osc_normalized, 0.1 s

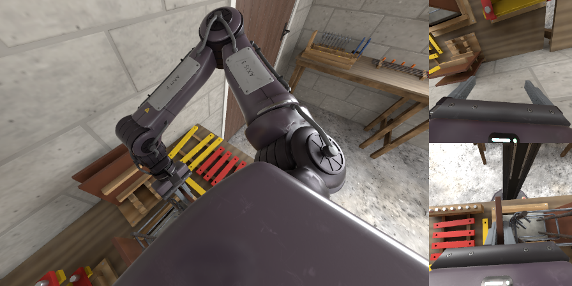R 265 -109 253, -50 0 -87, 0 100 0, 12. L 543 286 434, 24 -9 -97, 34 94 0, 110. Base. Camera 103 -56 755, 38 -46 -80, -77 -64 0

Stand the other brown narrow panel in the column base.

[0.001, 0.000, -0.014, 0.000, 0.000, 0.000, 1.00, 0.000, 0.000, 0.000, 0.000, 0.000, 0.000, -1.00, 0.000, 0.000, 0.000]
